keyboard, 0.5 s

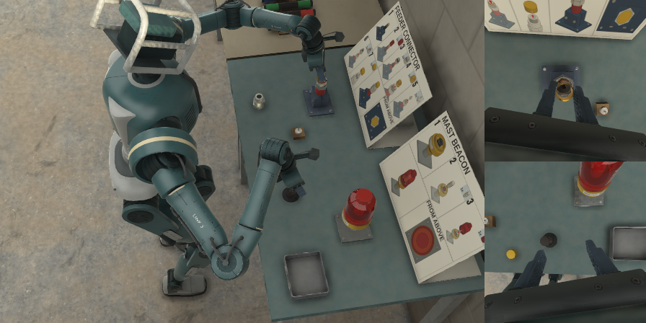R 146 1359 803, 33 94 11, 35 -1 -94, 67. L 261 1409 1256, 31 95 -4, -10 -1 -99, 29. Base. Camera 1564, -1 84 54, 100 1 0

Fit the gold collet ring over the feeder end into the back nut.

L> d2 f9 s1 x11
